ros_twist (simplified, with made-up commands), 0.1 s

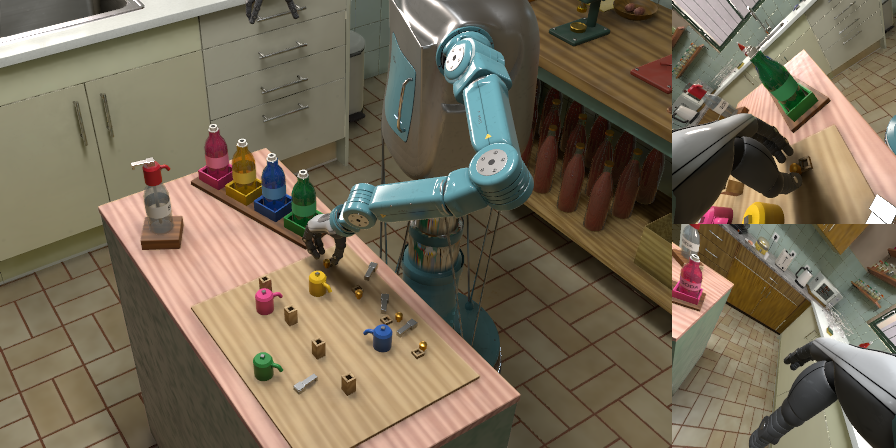R 357 -426 1124, 0 0 -100, 100 0 0, 96, tips 15 -12 123, 21 106 124, 4 106 125. L 360 320 922, -1 0 -100, -64 76 0, 26, tips 15 -26 125, 24 -68 125, 6 -67 125. Base. Camera 609 1622 2098, -16 -76 -63, -98 20 0

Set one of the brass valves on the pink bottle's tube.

right_twist: {linear: {x: 0.000, y: 0.000, z: 0.000}, angular: {x: 0.00, y: 0.00, z: 0.00}}
right_gripper: {position: 0.096}
right_thumb: {thumb_x: 0.000, thumb_y: 0.000, thumb_z: 0.000}
right_index: {index_x: 0.000, index_y: 0.000, index_z: 0.000}
right_middle: {middle_x: 0.000, middle_y: 0.000, middle_z: 0.000}
left_twist: {linear: {x: 0.007, y: -0.003, z: -0.025}, angular: {x: 0.00, y: 0.00, z: 0.00}}
left_gripper: {position: 0.017}
left_thumb: {thumb_x: 0.000, thumb_y: -0.030, thumb_z: 0.000}
left_index: {index_x: 0.000, index_y: 0.020, index_z: 0.000}
left_middle: {middle_x: 0.000, middle_y: 0.020, middle_z: 0.000}
cmd_vel: {linear: {x: 0.000, y: 0.000}, angular: {z: 0.00}}
